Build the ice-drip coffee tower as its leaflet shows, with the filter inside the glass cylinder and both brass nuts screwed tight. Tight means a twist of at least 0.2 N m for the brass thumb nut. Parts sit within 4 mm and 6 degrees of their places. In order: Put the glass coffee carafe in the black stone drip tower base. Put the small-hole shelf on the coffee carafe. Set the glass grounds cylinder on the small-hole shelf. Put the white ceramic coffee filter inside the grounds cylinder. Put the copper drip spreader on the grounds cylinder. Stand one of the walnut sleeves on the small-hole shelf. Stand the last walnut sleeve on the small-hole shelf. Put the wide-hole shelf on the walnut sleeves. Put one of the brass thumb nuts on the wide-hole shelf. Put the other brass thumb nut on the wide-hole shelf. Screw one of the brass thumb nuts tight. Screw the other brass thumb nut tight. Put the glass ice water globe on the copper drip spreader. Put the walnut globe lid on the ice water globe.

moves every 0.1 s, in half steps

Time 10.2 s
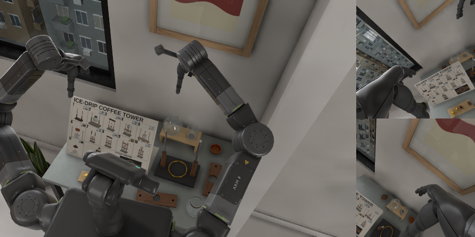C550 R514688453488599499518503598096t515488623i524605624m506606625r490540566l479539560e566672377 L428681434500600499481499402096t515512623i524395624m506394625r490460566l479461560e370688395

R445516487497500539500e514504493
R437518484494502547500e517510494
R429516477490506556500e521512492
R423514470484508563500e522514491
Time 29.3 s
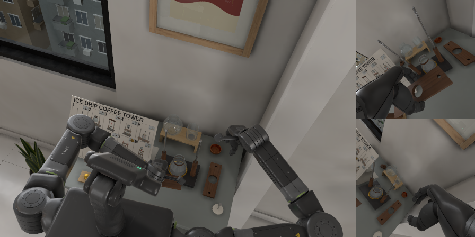C550 R568730410500600500496500600037t515521624i523573625m506573625r490540566l479539560e610698321 L504781405501600500483500401052t515488624i524421625m506421625r490459557l479460552e428719412

R548554466 L522384536500506500500
R523546482 L525386541500506500500r500499499l500499499e501434506
R505528496499498498500 L528390549500506500500e508432503
L532394551500506500500e509434500
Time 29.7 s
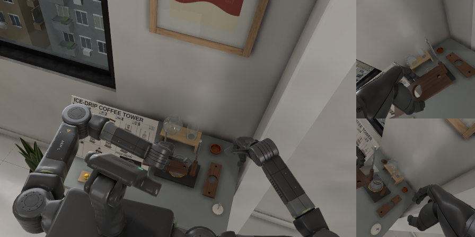C550 R574738406500600500495500600037t515521624i523573625m506573625r490540566l479539560e611701312 L508762411500600500480500402052t515488624i524421625m506421625r490458556l478458551e427707413

L536398556500506500500e514440497
R499496498 L540400559500506500500
L544410568502506499500
L547422573502506499500
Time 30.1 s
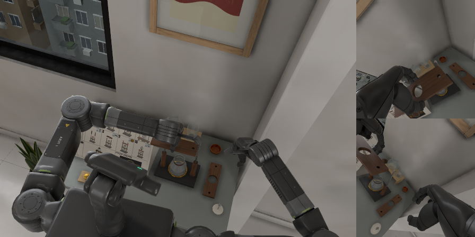C550 R575739406501600500494500600037t515521624i523573625m506573625r490540566l479539560e611702312 L516742424500600500475500403052t515488624i524421625m506421625r490458556l478458551e431697412

L546464571502506499500
L540506563500506500500
L525538541
L510542520501502497500
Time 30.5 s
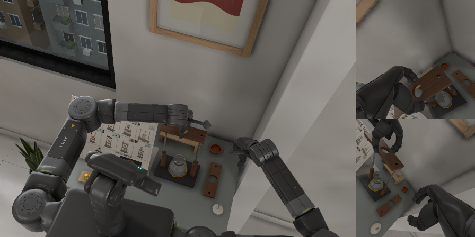C550 R575739406501600500494500600037t515521624i523573625m506573625r490540566l479539560e611702312 L523739435499600499472499404052t515488624i524421625m506421625r490458556l478458551e437697411

L499528503
hold
L496500497
hold
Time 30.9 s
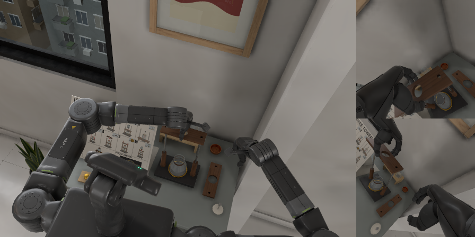C550 R575739406501600500494500600037t515521624i523573625m506573625r490540566l479539560e611702312 L524743437501600500471500404052t515488624i524421625m506421625r490458556l478458551e436699412

hold
R497498499 L499500498
L500504500
L500508500
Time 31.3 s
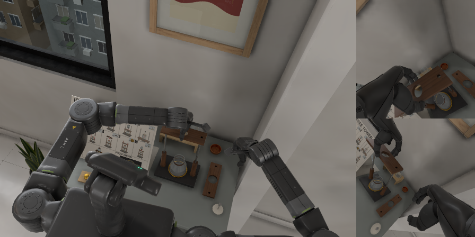C550 R575739406501600500494500600037t515521624i523573625m506573625r490540566l479539560e611702312 L524744437501600500471500404052t515488624i524421625m506421625r490458556l478458551e436700412

L497510499
L496510497
L496510497e502496499
L497508499e502496499
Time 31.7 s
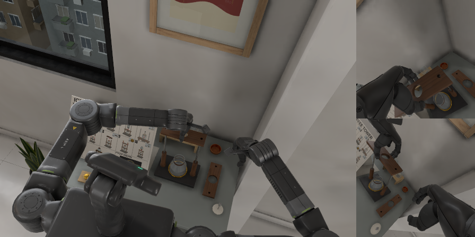C550 R575739406501600500494500600037t515521624i523573625m506573625r490540566l479539560e611701312 L524746437501600500471500404052t515488624i524421625m506421625r490458556l478458551e436701412

L497504499e506498499
hold
hold
hold
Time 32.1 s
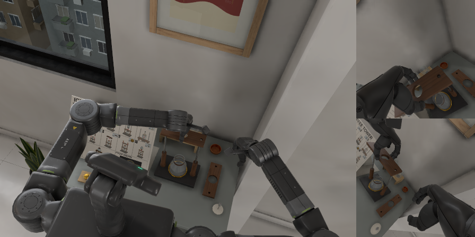C550 R575739406501600500494500600037t515521624i523573625m506573625r490540566l479539560e611702312 L524748437500600500472500404052t515488624i524421625m506421625r490458556l478458551e436701412

hold
hold
L496496497
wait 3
L497514499
L497534499
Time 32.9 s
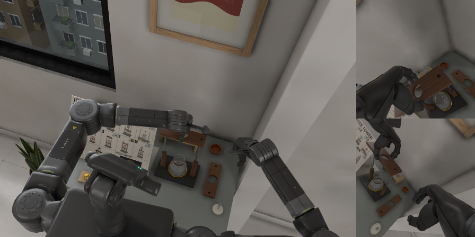C550 R575739406501600500494500600037t515521624i523573625m506573625r490540566l479539560e611702312 L524748437501600500471500404052t515488624i524421625m506421625r490458556l478458551e436701412

L496556497501500502500
L497564499
L496572497
L497578499e501538497
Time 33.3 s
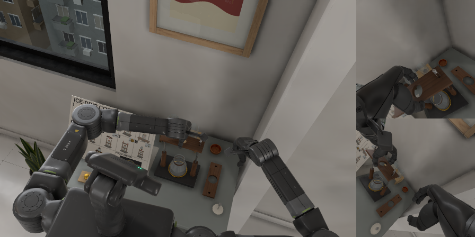C550 R575739406501600500494500600037t515521624i523573625m506573625r490540566l479539560e611702312 L524760437500600500471500404052t515488624i524421625m506421625r490458556l478458551e437708412

L496582497
L497582499
L496584497
L497582499
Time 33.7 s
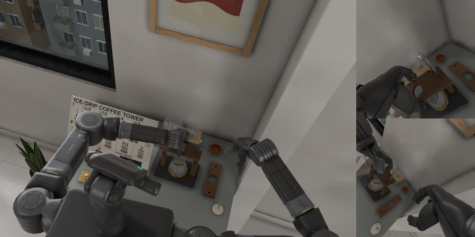C550 R575739406501600500494500600037t515521624i523573625m506573625r490540566l479539560e611702312 L524773437500600500471500404052t515488624i524421625m506421625r490458556l478458551e437716411

L497568499
L497552499e507526492
L497534499e506514495
R496494500t500496500i500503500m500503500 L499522498t500481498i499509499m500509498r500499500
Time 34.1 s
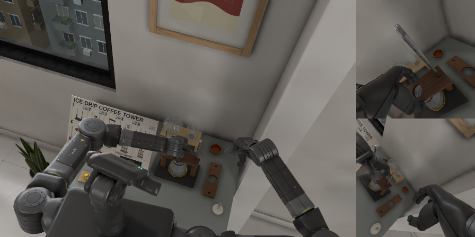C550 R575739406501600500494500600037t515521624i523573625m506573625r490540566l479539560e611701312 L524786437500600500471500404052t515488624i524421625m506421625r490458556l478458551e438722409

R491482513500498500500t500491500i500509500m500509500 Lt500494500i500503500m500503500
R482470531500496500500t500486500i500514500m500514500 Lt500501500i500499500m500499500r500501500
R469472564500492500500t500485500i500514500m500514500 L496498497i500499500m500499500r500501500
R457486590500490500500 Lt500501500i500498500m500498500
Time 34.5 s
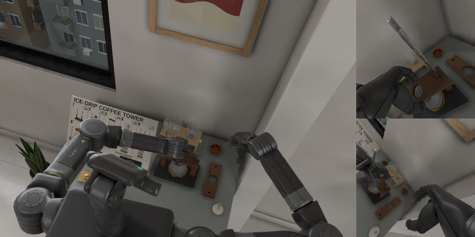C550 R572735411500600500492500600063t515508624i523586625m506586626r490540566l479539560e610700319 L524788437500600500471500404056t514490624i524419625m506419625r490458556l478458551e439723409

R448502608500488500500 Lt500502500i500498500m500498500
R446514613502488499500e473488613 L497494499t500503500i500497500m500497500
R447526610503488501500e467494607 L497476499
R449532609503488501500e460500606 L499452498t501496500i500503500m500503500r500502510l501503509
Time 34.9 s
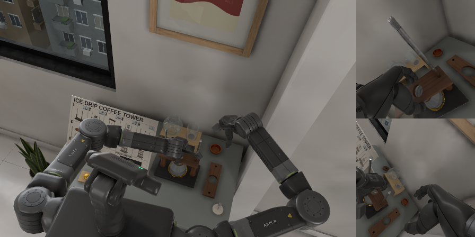C550 R562738432500600499484501599073t515502624i523590625m506590625r490540566l479539560e605698340 L524788437500600500471500404061t514493624i524416625m506416625r490458556l478458551e438722409

R450540607502488499500e456508601 L499420498502506499500t501490500i500510500m500510500
R450546607502488499500 L498398496500512500500t501487500i500511500m500511500r500501508
R450554604502488499500 L493386490500516500500t500490500i500505500m500505500e476438514
R451558600503488501500 L486390476500520500500t500497500i500503500m500503500e470438512
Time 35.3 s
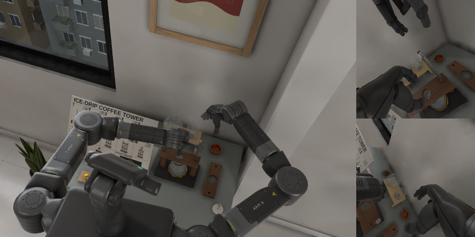C550 R553746452500600499476501597073t515502624i523590625m506590625r490540566l479539560e595700359 L524771437500600501466501406040t515481624i524426625m506426625r490460566l479461559e435713412

R453566596502488499500 L469414446500522500500t500501500i500501500m500501500e459452511
R457574590502488499500 L452444419500522500500t500496499i500504499m500504499l500500499e447468510
R461582584502488499500 L434470405498522501500t500498500i500501500m500501500l500499500e435482509
R463590576503488501500 L423482406498522501500t500494499i500503500m500503499e426488507
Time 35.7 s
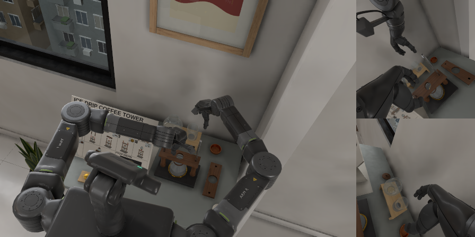C550 R544760469500600499468501595073t515502624i523590625m506590625r490540566l479539560e581707374 L517759424500600501453501412034t515479624i524429625m506429625r490460566l479461559e426706413

R472600560503488501500 L412492414498522501500t500500501i500499500m500499500l500500501e419496504
R481600543502490499500 L403500425498522501500t500501500i500499500e409500500
R491586522502492499500 L394508438498522501500e395506493
R496560511 L390512451498522501500e384506485
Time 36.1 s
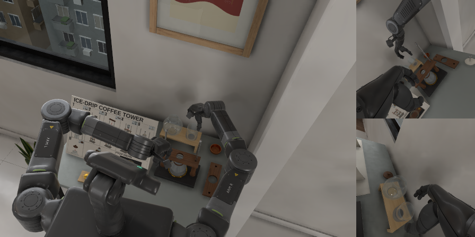C550 R539778479499600499461501592073t515502624i523590625m506590625r490540566l479539560e567718382 L500758409500600501441501420035t515479624i524428625m506428625r490460566l479461560e409705413

R499530503 L384520467498522501500e372508473
R499512498502500499500 L383526483498522501500e363510460
L382530500498522501500e355514444
L384534514500522500500e354510429
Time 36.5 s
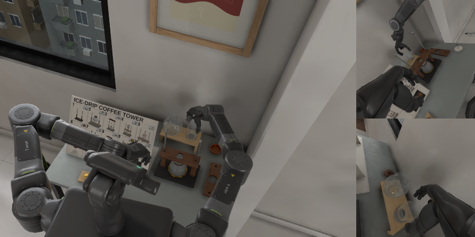C550 R539782479499600500461500592073t515502624i523590625m506590625r490540566l479539560e566720382 L481762405500600501431501428036t515479624i524428625m506428625r490460566l479461560e384707406

L391542526500522500500
L397550535500522500500
L414560537498520501500
L429566537500518500500
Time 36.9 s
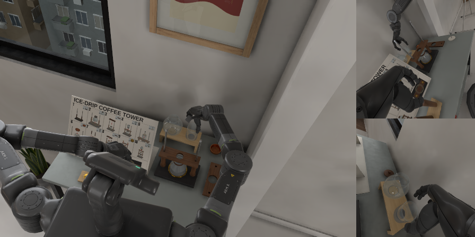C550 R539782479500600500461500592073t515502624i523590625m506590625r490540566l479539560e566720382 L459772410500600500420500439036t515479624i524428625m506428625r490460566l479461560e362709390

L456560524500514500500
L477548513
L495526503501504502500
hold
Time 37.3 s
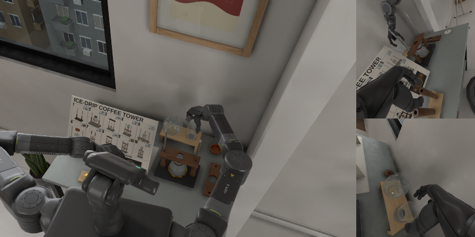C550 R539782479500600500461500592073t515502624i523590625m506590625r490540566l479539560e566720383 L453781414500600500417500445036t515479624i524428625m506428625r490460566l479461560e358712386

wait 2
L501498497
hold
R503498496
hold
